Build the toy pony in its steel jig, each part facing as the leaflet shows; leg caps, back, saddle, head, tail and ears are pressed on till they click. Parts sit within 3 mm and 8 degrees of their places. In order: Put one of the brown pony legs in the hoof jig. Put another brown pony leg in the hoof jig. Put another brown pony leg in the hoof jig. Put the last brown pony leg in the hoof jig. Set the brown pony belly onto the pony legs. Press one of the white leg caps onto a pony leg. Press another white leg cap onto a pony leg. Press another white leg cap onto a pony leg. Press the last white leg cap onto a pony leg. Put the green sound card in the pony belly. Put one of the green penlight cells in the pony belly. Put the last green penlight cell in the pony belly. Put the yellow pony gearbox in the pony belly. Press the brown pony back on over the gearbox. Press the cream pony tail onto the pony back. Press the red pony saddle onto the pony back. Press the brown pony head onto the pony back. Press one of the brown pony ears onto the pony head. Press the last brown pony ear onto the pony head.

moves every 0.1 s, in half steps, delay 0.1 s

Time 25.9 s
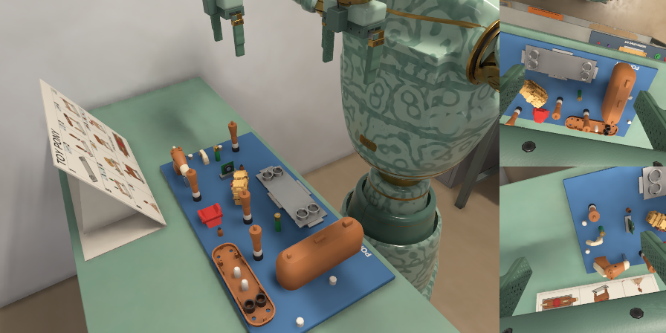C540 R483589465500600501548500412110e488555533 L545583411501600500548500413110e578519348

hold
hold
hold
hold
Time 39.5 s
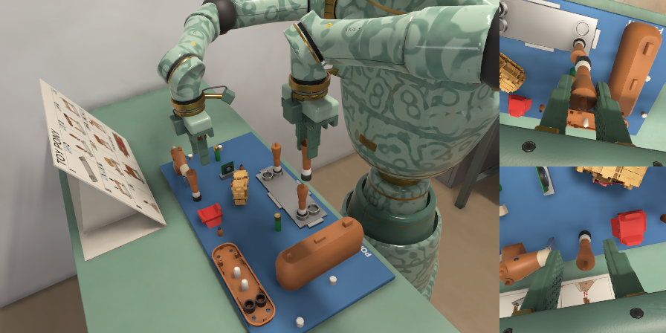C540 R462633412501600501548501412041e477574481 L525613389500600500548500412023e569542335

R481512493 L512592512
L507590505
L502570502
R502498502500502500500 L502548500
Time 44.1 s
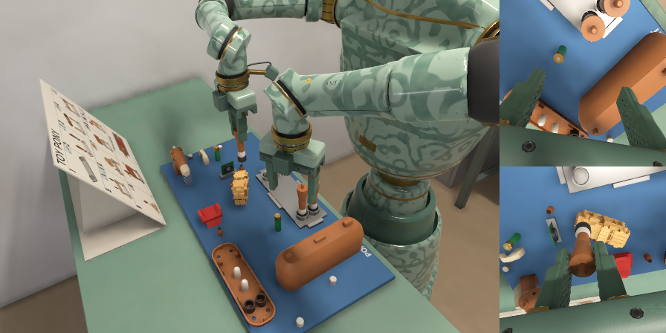C540 R492626421499600500548500412023e476573491 L513631375501600501589500455073e565550333

R554558518 L458516456500460500500
R530556509 L460518456498460500500
R513542504 L462520456498460502500
R504520501 L462520456500460502500
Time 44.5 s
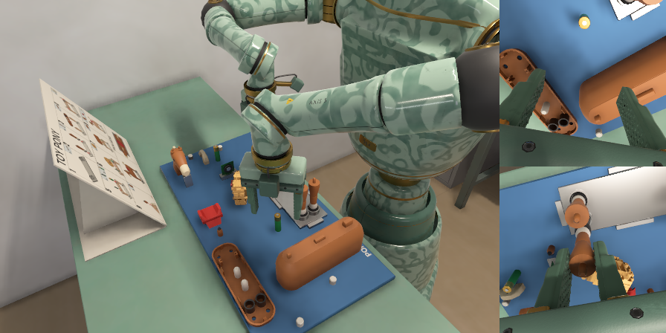C540 R501636424500600500548500412023e476579491 L505634367502600501598499479073e563553334

R502506500 L463522458500462502500
R500500500 L461522458498462500500
L461526460498460500500
L463528459500460502500
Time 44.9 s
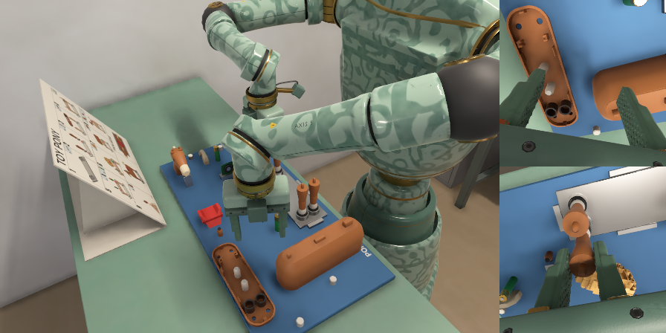C540 R502638424500600500548500412023e476581491 L496640356501600502599499512073e558558337

L467532461500460502500
L470534464498462502500
L475536474498466500500
L486534486500476500500
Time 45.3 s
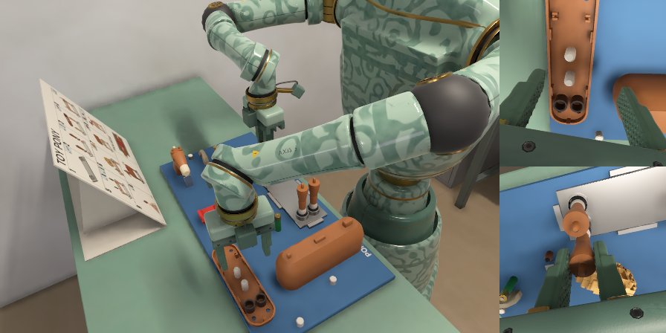C540 R502638424500600500548500412023e476581491 L489647348501600502592499539073e554565340

L493530493500486500500
L498516498498494502500
L500506500
hold
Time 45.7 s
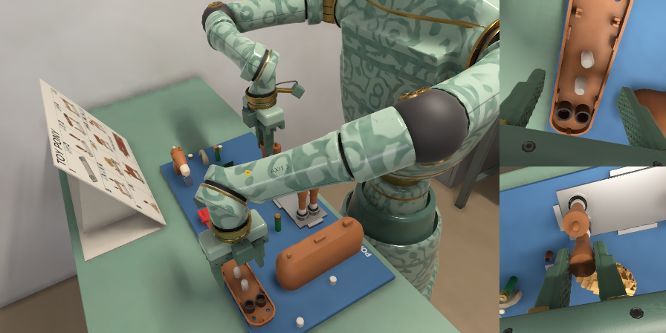C540 R502638424500600500548500412023e476581491 L487652347500600502588499548073e553568341

hold
R502508500
R502518502
R502520502
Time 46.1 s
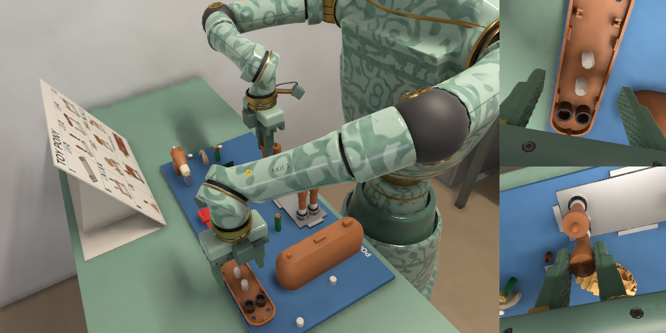C540 R502640424500600500548500412023e476582491 L487652347500600501588499548073e553568341

R500516502
R500514500500500502500
R502514500
hold
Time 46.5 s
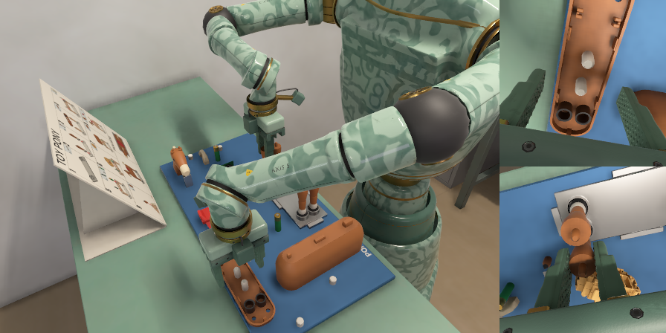C540 R502643424500600501548501412023e477583491 L487652347500600501588499548073e553568341

hold
R500500500
hold
L502502500
L502518500
L502536500
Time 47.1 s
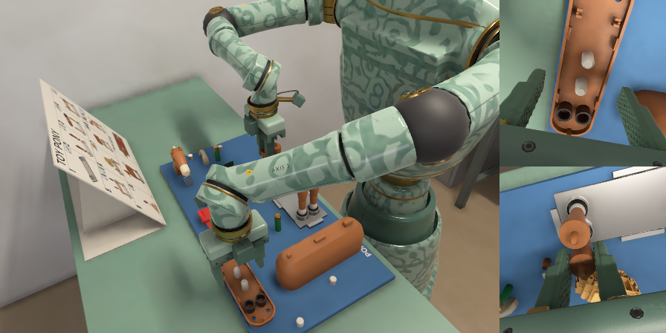C540 R502644424500600501548501412023e477584491 L487652347500600501588499548073e553568341

L502544500
L502538500500498500500
L502522502
L500506500500500500500
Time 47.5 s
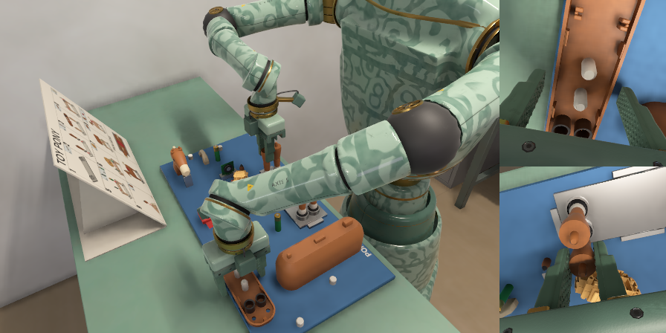C540 R502644424500600501548501412023e477584491 L488661347501600502587499548073e552574342

hold
R500500502500500500514 L500498502500500500460
R500500502500500500506 L502500502500500500460
L500498500500500500460
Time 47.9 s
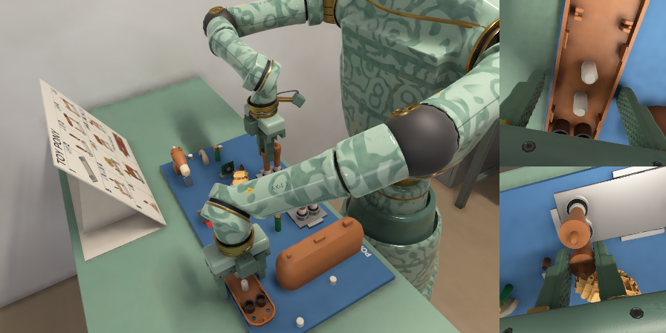C540 R502644424500600501548501412037e477584491 L488661347501600502588499548057e552574342

R502500500 L502498500500500500490
R502496500 L500496500500500500490
R502478500 L500482500500502500490
R498456502500502500500 L500468502500504500500
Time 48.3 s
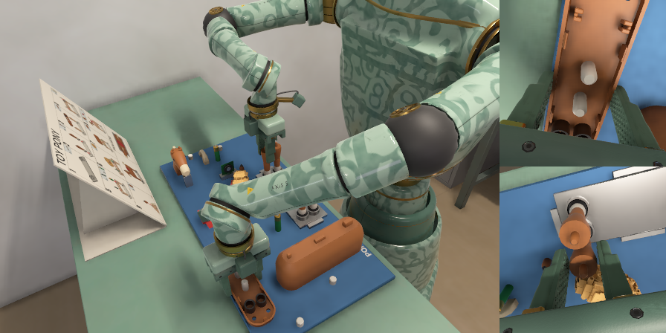C540 R502644424500600501548501412029e476583491 L488661347501600502588498548057e552574341

R485444509500510500500 L502464502500514500500
R468444517500520500500 L502468502500524500500
R442466530500528500500 L503468504500532500500
R420490542500534500500 L503464506500538500500
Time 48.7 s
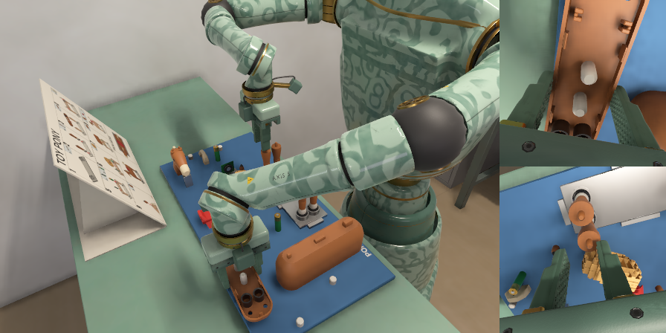C540 R497633426500600500539501408029e476577497 L488654347501600502593499537057e554570340

R407514548500536500500e504512562 L503462508500540500500
R403528550500536500500e506520560 L504464510500538500500
R405538550500538500500e508522551 L506466513500538500500
R405544550500538500500e509522543 L509466515502540500500
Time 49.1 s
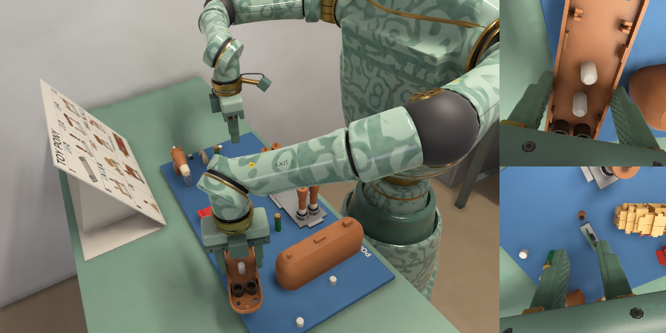C540 R477637436500600501514500401029e477580509 L488647349500600501600500509057e555566338

R405546550500538502500 L509468517500540500500
R407548550502538502500 L509470521500538500500
R412546545500536502500 L510472523500538500500
R421546539500532502500 L512474524502538500500
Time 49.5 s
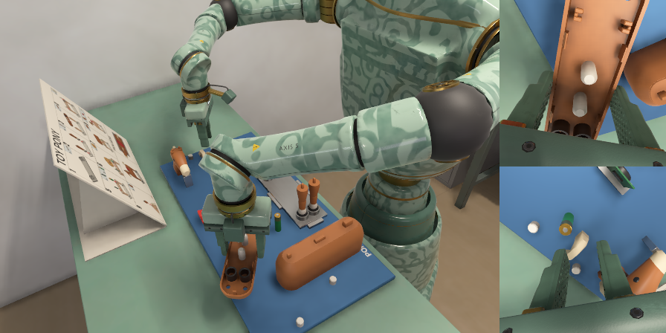C540 R458646446501600501486502401029e479584515 L490640352500600501598500480057e557563337

R442540530500524502500 L514476526500538498500
R464530518500514502500 L512476526500540500500
R485516509 L513478528500540500500
L515480528500538500500e504486499
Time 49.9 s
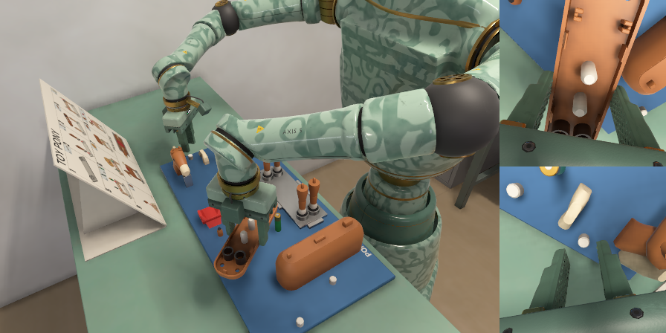C540 R447654452501600501472502404029e479587515 L493635358500600501588500453057e559562336

L515484530500538500500
L515484530500538500500
R500500500 L513486530500540500500
L513486532500540500500
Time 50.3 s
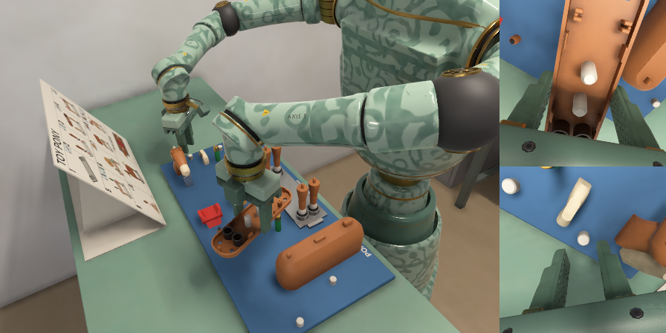C540 R447654452500600501472501404029e479587515 L495632364500600501572501430057e559560336

L516488534502538498500
L515488532500538498500
L516490534500538500500
L516492534500540500500
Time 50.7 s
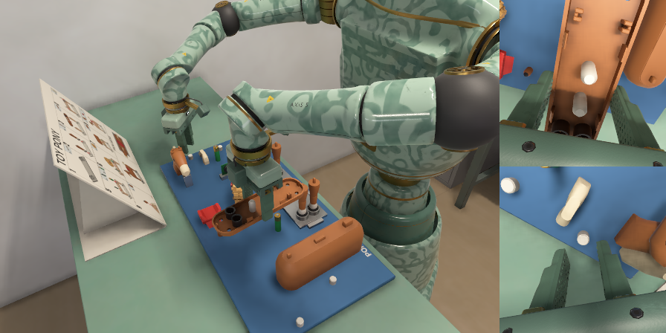C540 R447654452500600501472501404029e479587515 L498630371501600501549500413057e559559336

L515492532502540500500
L515492532500538500500
L516492534500538500500
L516494534500538500500
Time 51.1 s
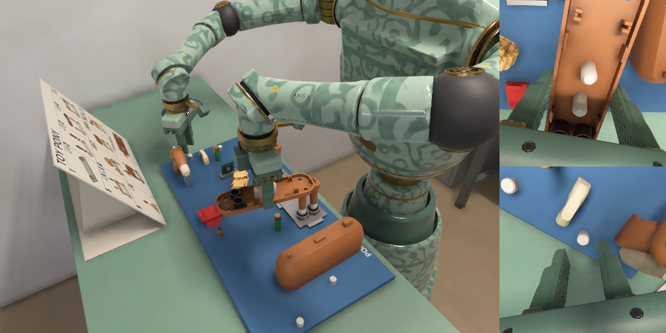C540 R447654452500600501472501404029e479587515 L501629376501600501525501403057e559560336

L516494534500538500500
L515494532500540500500
L515494532500540500500
L516494534502538500500
